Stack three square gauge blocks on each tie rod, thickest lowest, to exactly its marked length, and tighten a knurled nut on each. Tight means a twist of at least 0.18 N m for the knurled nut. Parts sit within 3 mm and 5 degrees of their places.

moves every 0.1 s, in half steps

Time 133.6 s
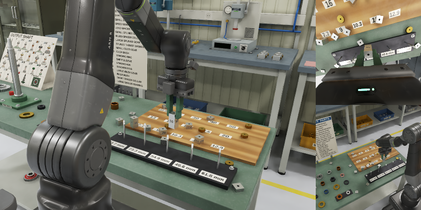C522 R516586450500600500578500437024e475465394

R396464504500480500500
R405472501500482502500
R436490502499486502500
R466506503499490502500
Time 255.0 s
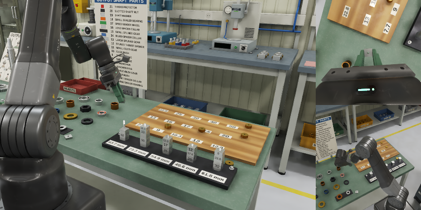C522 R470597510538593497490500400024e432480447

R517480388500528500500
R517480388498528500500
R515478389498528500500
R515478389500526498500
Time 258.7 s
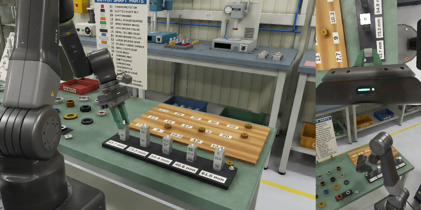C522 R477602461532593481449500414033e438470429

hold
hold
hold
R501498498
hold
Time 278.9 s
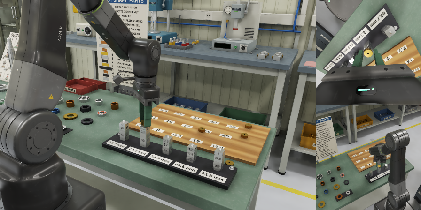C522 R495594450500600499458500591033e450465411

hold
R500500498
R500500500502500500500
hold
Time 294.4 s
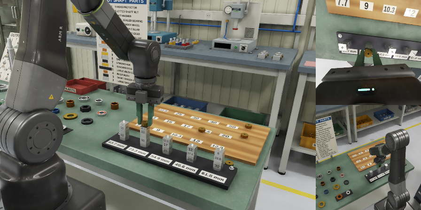C522 R495594451500600500591500458024e450465412

R500500498500614500500
R500498498498616500500
R498498499498616500500
R498498499500614500500
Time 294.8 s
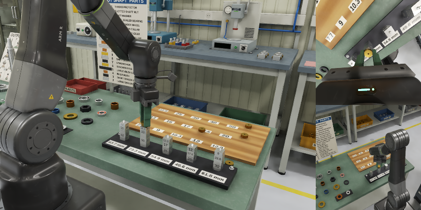C522 R495594450500600500529500404024e450465412

R498498499500614500500
R498500499500614500500
R498500499500614500500
R498498500500614500500
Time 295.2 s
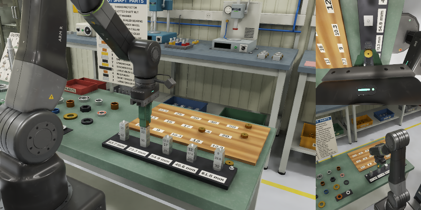C522 R495594450500600500448500415024e450465412

R498498500500614500500
R498498500500614500500
R498498500500614500500
R500500500500614500500
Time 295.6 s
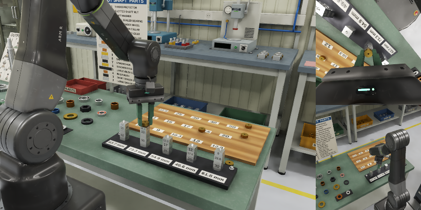C522 R495594450500600500402500483024e450465412

R500500500500608500500
R500498500500568500500
R500498500500526500500
hold
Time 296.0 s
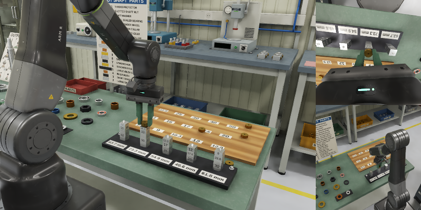C522 R495594450500600500406500534024e450465412

hold
R500498500500498500514
R500498500500498500509
hold
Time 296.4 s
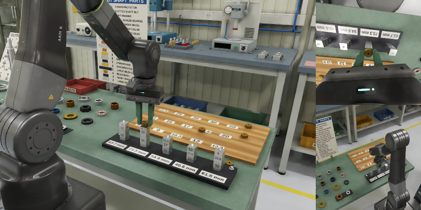C522 R495594450500600500406500533036e450465412

hold
R498500499
hold
R498500499500492500500
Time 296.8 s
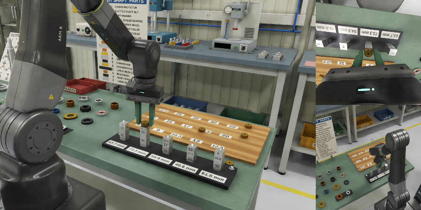C522 R495594450500600500405500533033e450465412

R500500498500452500500
R500500500500408500500
R500500500500388500500
R500498500500384500500
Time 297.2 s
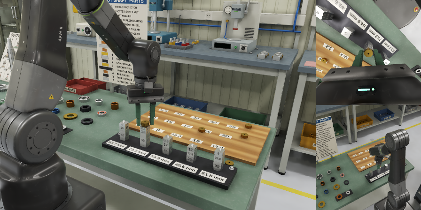C522 R495594451500600500405500468033e450465412

R500498498500382500500
R500498498500382500500
R498500499500382500500
R498500500500382500500
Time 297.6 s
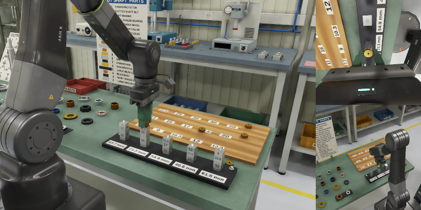C522 R495594450500600500464500407033e450465412

R500500500500382500500
R500498498500382500500
R500498498500382500500
R500500498500382500500
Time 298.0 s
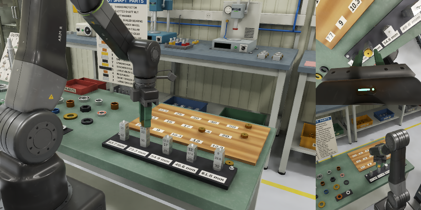C522 R495594450500600500548500412033e450465411

R500500500500382500500
R498500500500382500500
R498498500500382500500
R500498498500382500500
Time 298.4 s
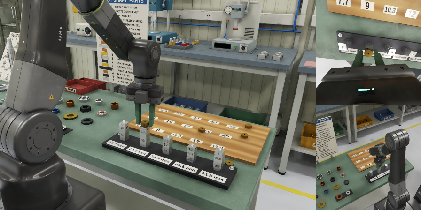C522 R495594451500600500598500481033e450465412

R500500498500382500500
R500500498500390500468
R500500500500430500500
R500498500
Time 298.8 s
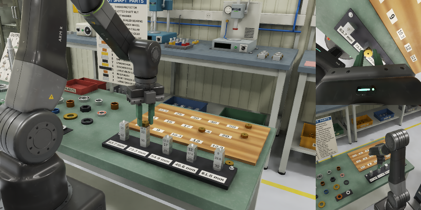C522 R495594450499600500590501543024e450465412

hold
R500498500500508498500
R500498500500548498500
R500498500500590500500
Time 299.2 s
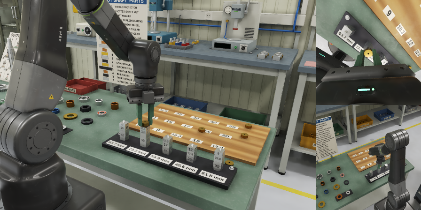C522 R495594450500600499595500530024e450465412

R500498500502610500500
R500498500500614500500
R500498500500616500500
R500498500500616500500
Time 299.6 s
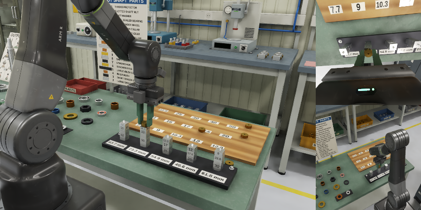C522 R495594450499600500580500441024e450465412

R500498500500614498500
R500498500500614498500
R500498500500616500500
R500498500500616500500
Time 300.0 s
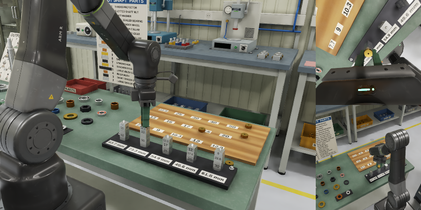C522 R495594450500600500508500400024e450465412

R500498500500614500500
R500498500500614500500
R500500500500616500500
R500500500500612500500
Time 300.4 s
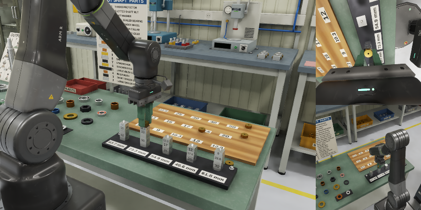C522 R495594450500600500431500428024e450465412

R500498500500596500500
R500498498500576500500
R500498498500556500500
R500498500500542500500
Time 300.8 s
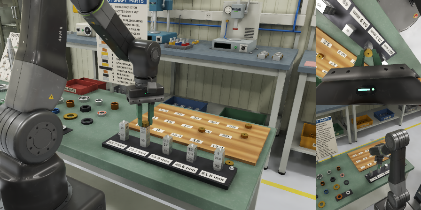C522 R495594450500600500404500471024e450465412

R500498500500524500500
R500498500500510500500
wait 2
R500498500500502500514
hold
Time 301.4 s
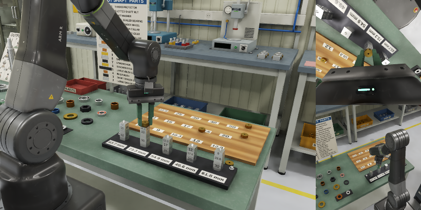C522 R495594450500600500403500477024e450465412

hold
hold
R498500499
hold
hold
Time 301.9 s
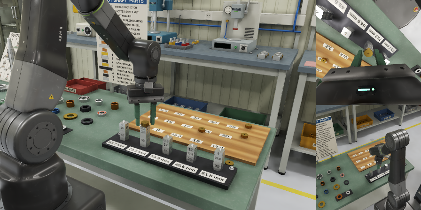C522 R495594451500600500402500478038e450465412

hold
R507480502500494500500
R516462506500484500500
R531466515500458500500
R545484524500430500500
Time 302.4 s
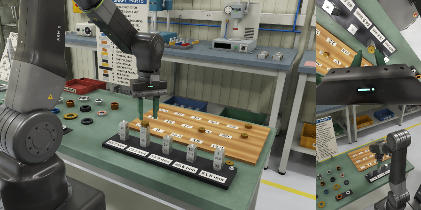C522 R499589452500600500407500463038e450464410

R562502534500418500500
R572512539500416500500
R574518539500414498500
R570518538500412498500
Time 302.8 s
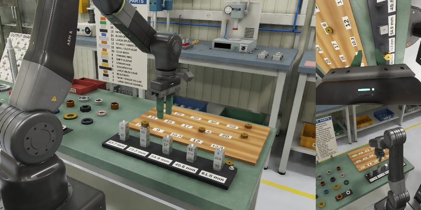C522 R513591460500600500446499416038e459469419

R567518537502412500500
R569520536502414500500
R569520536500414500500
R570520538500414500500
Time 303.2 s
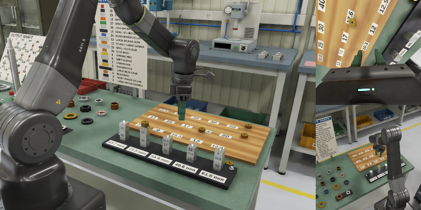C522 R528595468499600500507500400038e470477428

R574522539502416500500
R578524540501418498500
R567526535500418498500
R551526528500420500500
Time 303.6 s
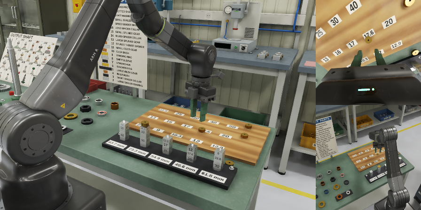C522 R542600476500600500557500418038e482487436

R529524515502446500500
R512522505501476498500
R500512502500492498500
R498504500500498500500
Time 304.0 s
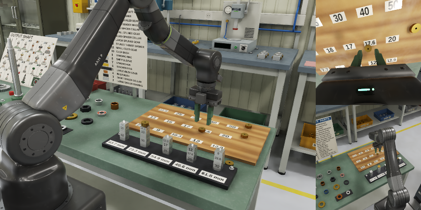C522 R548605479500600500581500442038e485492439

hold
hold
R498518499
R498538499
